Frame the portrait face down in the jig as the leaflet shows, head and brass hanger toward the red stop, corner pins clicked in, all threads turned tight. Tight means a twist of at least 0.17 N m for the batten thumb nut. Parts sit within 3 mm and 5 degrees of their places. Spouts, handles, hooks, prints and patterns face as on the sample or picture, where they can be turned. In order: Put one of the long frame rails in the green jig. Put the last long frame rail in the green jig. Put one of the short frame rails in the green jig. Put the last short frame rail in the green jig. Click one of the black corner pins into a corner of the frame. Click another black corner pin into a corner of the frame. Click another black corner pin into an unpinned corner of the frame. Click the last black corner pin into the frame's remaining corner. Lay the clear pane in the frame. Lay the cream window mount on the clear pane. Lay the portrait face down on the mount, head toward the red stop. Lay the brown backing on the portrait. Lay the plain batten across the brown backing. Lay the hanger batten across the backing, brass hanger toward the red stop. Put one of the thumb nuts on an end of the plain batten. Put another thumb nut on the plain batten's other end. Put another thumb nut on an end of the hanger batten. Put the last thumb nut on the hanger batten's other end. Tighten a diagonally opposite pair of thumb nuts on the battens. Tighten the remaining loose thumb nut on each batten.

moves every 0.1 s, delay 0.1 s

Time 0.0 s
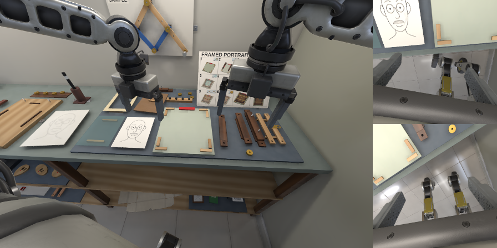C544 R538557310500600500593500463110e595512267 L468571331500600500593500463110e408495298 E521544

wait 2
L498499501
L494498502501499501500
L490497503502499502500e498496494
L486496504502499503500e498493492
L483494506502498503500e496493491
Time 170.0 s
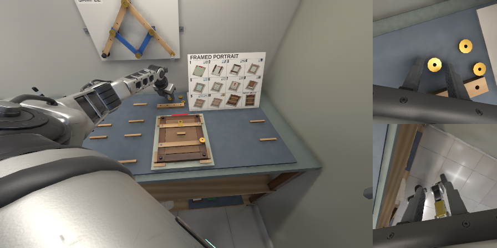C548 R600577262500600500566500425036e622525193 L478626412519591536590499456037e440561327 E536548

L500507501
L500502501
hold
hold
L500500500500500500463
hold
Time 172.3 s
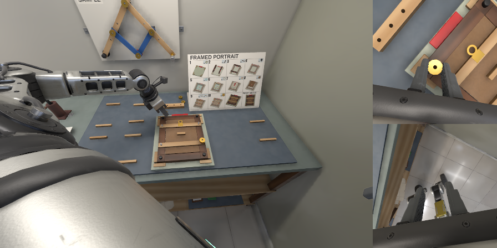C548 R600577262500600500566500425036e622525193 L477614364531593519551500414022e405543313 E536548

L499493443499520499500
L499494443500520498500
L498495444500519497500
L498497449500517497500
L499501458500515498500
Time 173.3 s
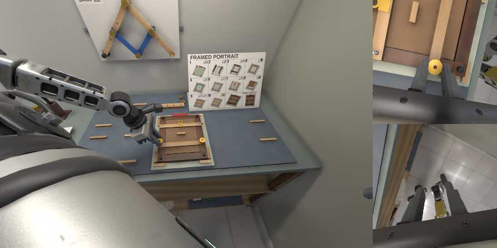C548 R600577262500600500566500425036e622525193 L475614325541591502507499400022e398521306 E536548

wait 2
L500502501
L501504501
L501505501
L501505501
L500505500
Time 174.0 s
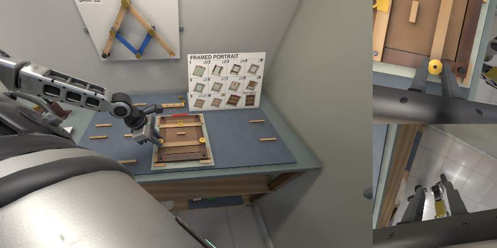C548 R600577262500600500566500425036e622525193 L476616326541591502507500400022e398522306 E536548

L500505500
L500504500
L500504500
hold
hold
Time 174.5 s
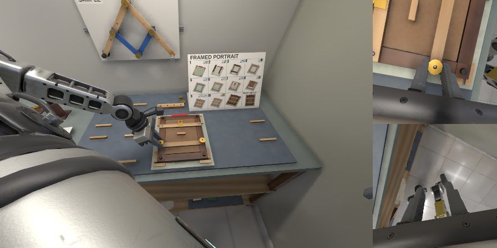C548 R600577262500600500566500425036e622525193 L476618326540591502507500400022e399524307 E536548

L500500500499500500500
hold
hold
L500500499499500500514
hold
hold
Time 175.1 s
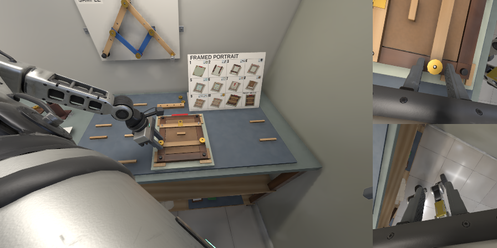C548 R600577262500600500566500425036e622525193 L476618326540592502507499400036e399525307 E536548

hold
hold
hold
L499493500
L498486503500499500500
L500483515501495500500
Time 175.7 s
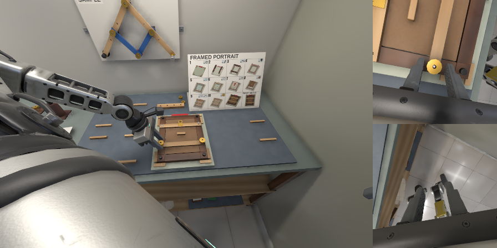C548 R600577262500600500566500425036e622525193 L476617325540592502507499400036e399524306 E536548

L502485528501491501500
L506492543501487501500
L510499552501484500500
L511502556502483500500
L511502557502482499500
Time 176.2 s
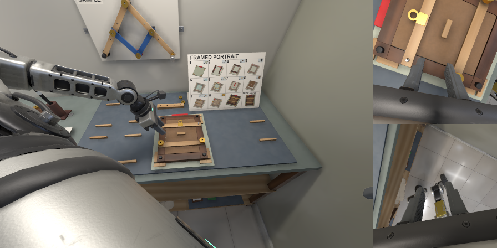C548 R600577262500600500566500425036e622525193 L478612342538592510525500403036e399528308 E536548

L511503557502482499500
L511503556502482499500e522536515
L511503556503482498500
L511502557503483498500
L510503556503483498500
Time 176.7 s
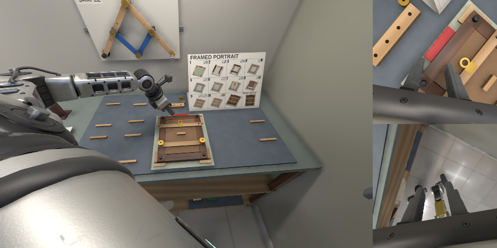C548 R600577262500600500566500425036e622525193 L484613372535590525555502416036e409548315 E536548

L511502556503483497500
L511503556504483497500
L510502557504483496500
L509502553504484496500
L508503546503486497500
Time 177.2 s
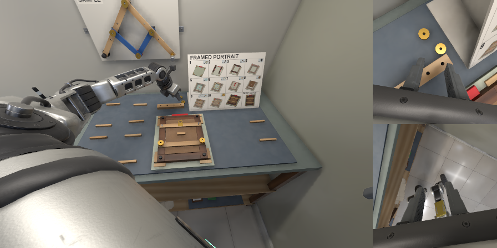C548 R600577262500600500566500425036e622525193 L490614402530587539578501437036e430560324 E536548

L506508530503491498500
L504512516
L501509506
hold
hold
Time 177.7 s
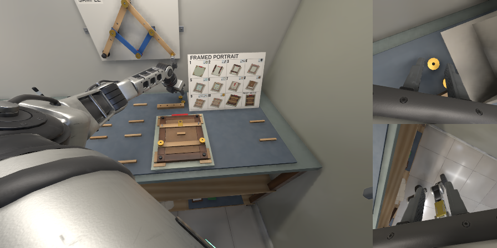C548 R600577262500600500566500425036e622525193 L493618416527585545586500448036e445562327 E536548

L500506501
L500513502
L501517503
L502517503
L502514503
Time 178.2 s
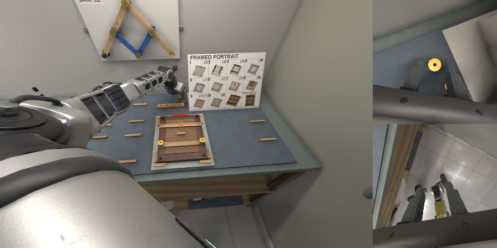C548 R600577262500600500566500425036e622525193 L493623417527585546586500448036e447563327 E536548

L502512503
hold
L501502501
hold
hold
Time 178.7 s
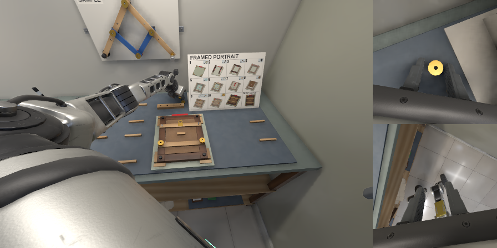C548 R600577262500600500566500425036e622525193 L494628418527585546586500448036e452564328 E536548

L500500500500499500464
hold
L500500500500500500500
hold
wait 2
L500494500
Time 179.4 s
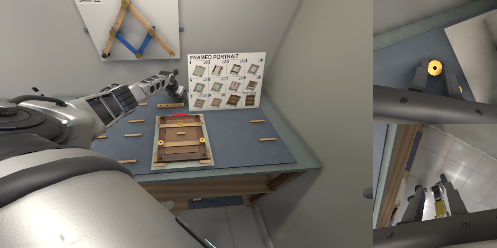C548 R600577262500600500566500425036e622525193 L494628418527585546586500449022e452564328 E536548

L499486499
L496480491500501500500
L493479479500503500500
L489483465499506500500e448495488
L487488455499507500500e444491484
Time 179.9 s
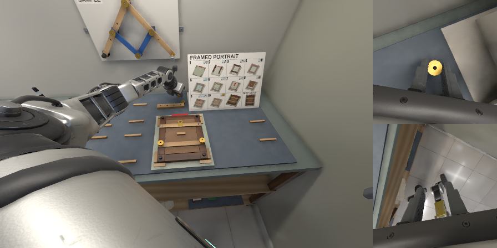C548 R600577262500600500566500425036e622525193 L492621414528585546585501447022e442564326 E536548

L486492450499508500500e446487481
L486492449499508500500
L486491450499508500500
L486492450499508500500
L485492450500508499500
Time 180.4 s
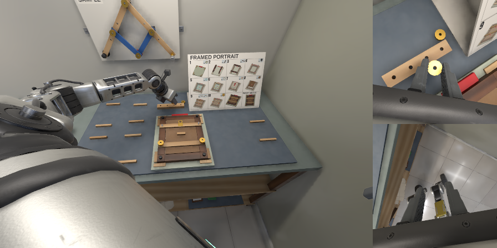C548 R600577262500600500566500425036e622525193 L485615388533585541577501436022e415555317 E536548

L485492450500508499500
L486491450499508500500
L486492451499508500500
L487496457500507499500
L490500465500506499500
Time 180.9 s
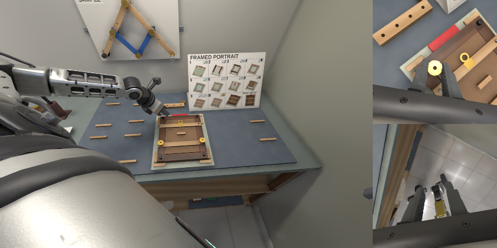C548 R600577262500600500566500425036e622525193 L477610362539585536567501426022e400532309 E536548

L494507479
L498512493
L500510499
hold
hold
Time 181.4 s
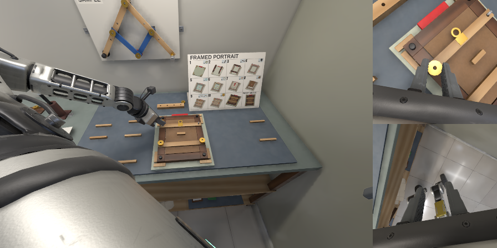C548 R600577262500600500566500425036e622525193 L474614352541585534563500423022e399525307 E536548

hold
hold
L500502501
L500504502500501500500
L500505502
L500505501
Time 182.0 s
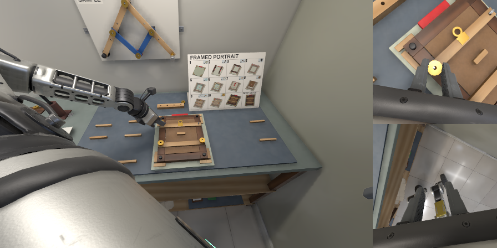C548 R600577262500600500566500425036e622525193 L474615353541585533563500422022e399526308 E536548

L500505500
L500505500
L500506501
L500505501
L500503500
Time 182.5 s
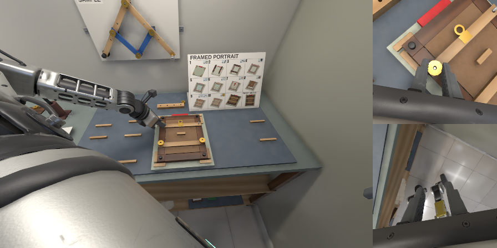C548 R600577262500600500566500425036e622525193 L474618353541585533563500422022e399529308 E536548

hold
R500500501
hold
L500501501500500501514
hold
L500501501500500500500
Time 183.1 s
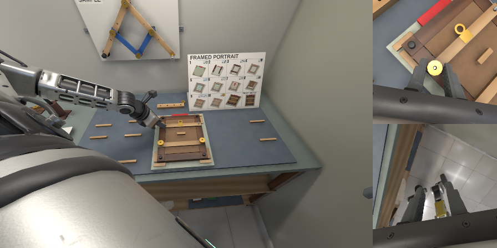C548 R600577262500600500566500425036e622525193 L474618353541585533563501422036e399529308 E536548

L500500500
hold
hold
L499494498
L498487499
L501483507500498500500
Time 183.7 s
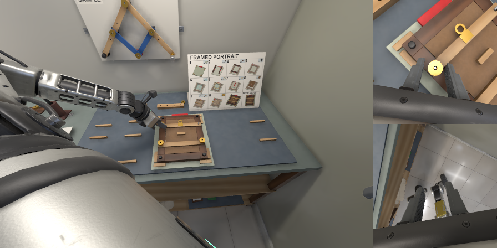C548 R600577262500600500566500425036e622524193 L474617353541585533563500422036e399528308 E536548

L506484517500495500500
L513491531501493499500
L519498541501491499500
L521503545501490499500
L522503546502489499500
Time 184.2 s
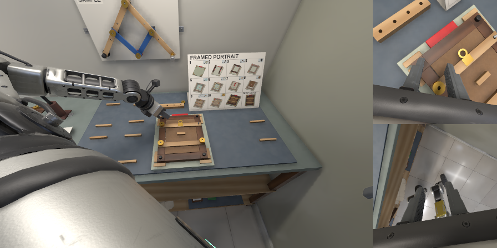C548 R600577262500600500566500425036e622525193 L479612365538584538570500428036e401536310 E536548

L521504546502489499500e531543516
L521505546502490499500
L521505547502490499500
L521505545502490499500
L519505541502490499500
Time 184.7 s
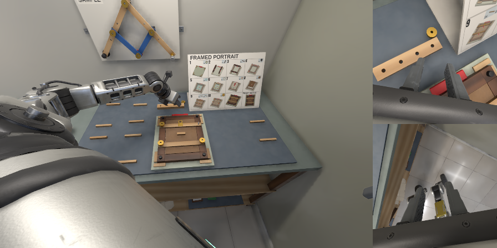C548 R600577262500600500566500425036e622525193 L490614389532583546582500443036e418559318 E536548

L516506534502492499500
L510509523502495499500
L504511512
L501508504
hold
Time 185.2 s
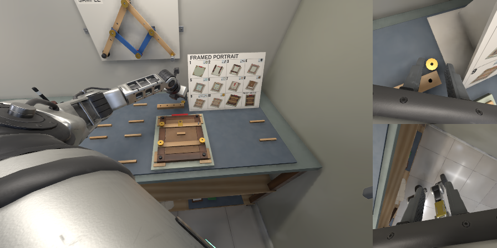C548 R600577262500600500566500425036e622525193 L497618404528581551588499453036e434566322 E536548

hold
hold
hold
L499506502500500501495
L499512504
L501515505501500500500
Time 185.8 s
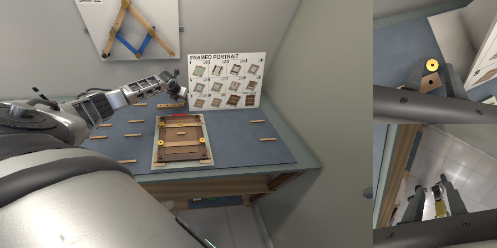C548 R600577262500600500566500425036e622525193 L497620404528581551588500453031e435566322 E536548

L502515506
L502515504
L502512503
L501507502
hold
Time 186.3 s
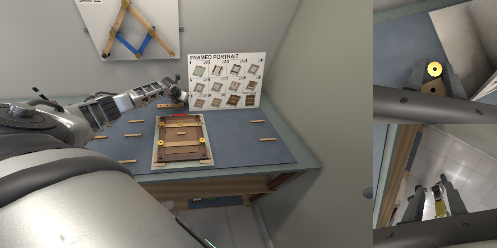C548 R600577262500600500566500425036e622525193 L498627407528581552588500453031e439569322 E536548

hold
L500500500500500500469
hold
hold
hold
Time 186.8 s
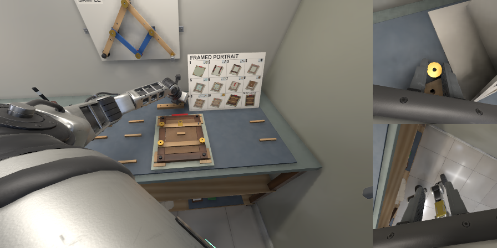C548 R600577262500600500566500425036e622525193 L498628407528581552588500452023e440569322 E536548

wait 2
L499494500
L498486499
L493479491500502500500
L489478481499506500500
L490482467499510501500
L497487456499513501500
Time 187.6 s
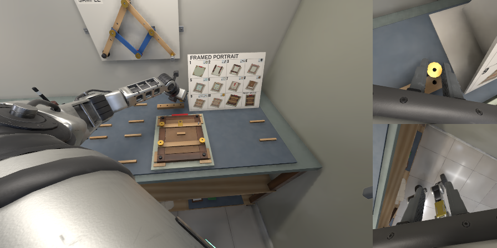C548 R600577262500600500566500425036e622525193 L496620403529581551586501449023e432566321 E536548

L510489452499514500500e472486492
L523489453499514500500e484489496
L530490454499514500500
L532491455499514499500
L531491456500514499500
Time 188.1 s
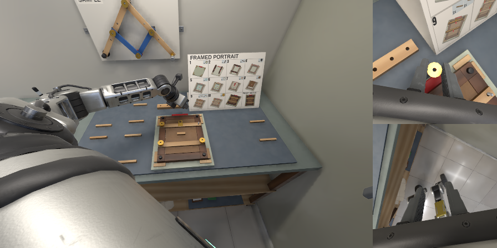C548 R600577262500600500566500425036e622525193 L502614379540582542572501430023e420561318 E536548

L531491457500514499500
L527493461500512499500
L523498469500510499500
L513507482
L505512494500502500500
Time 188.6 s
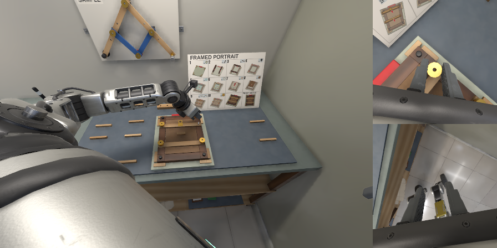C548 R600577262500600500566500425036e622525193 L517610358549581532554500416023e421563318 E536548

L500509499
hold
hold
hold
L500501501
L501503500
